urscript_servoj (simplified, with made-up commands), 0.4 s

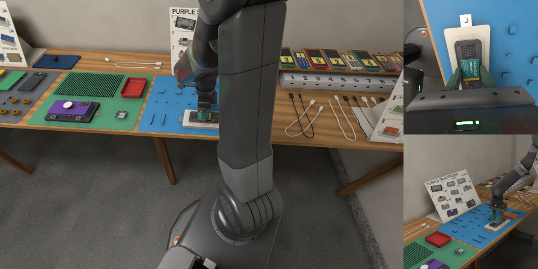R joints -54 28 106 0 45 -61, 337 277 40, 1 1 -100, 90 43 1, 43. Torso joints 368. Base. Camera -106 38 597, 51 29 -81, 50 -87 0
servoj([-0.9510, 0.4907, 1.8469, 0.0007, 0.7912, -1.0655])
rq_move(156)
set_torso([0.368])
set_base([0.000, 0.000, 0.0000])

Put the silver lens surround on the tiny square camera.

servoj([-0.9345, 0.4610, 1.8304, 0.0013, 0.8376, -1.0824])
set_base([0.000, 0.000, 0.0004])
